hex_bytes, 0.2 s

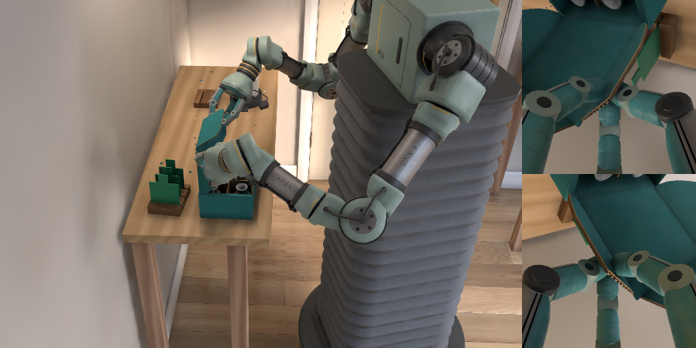R -119 858 1407, -50 62 -61, -10 -74 -66, 0, tips 0 -8 146, 9 5 146, -6 2 145. L -130 860 1196, -41 62 66, 3 74 -67, 0, tips 0 7 147, 10 -5 147, -6 -3 146. Base. Camera 1042, 0 59 81, 100 0 0

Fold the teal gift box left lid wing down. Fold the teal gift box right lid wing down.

89283082685363D9ECFFF8008008008008008008008008008887C18277C764362AFFF800800800800800800800800800800800800
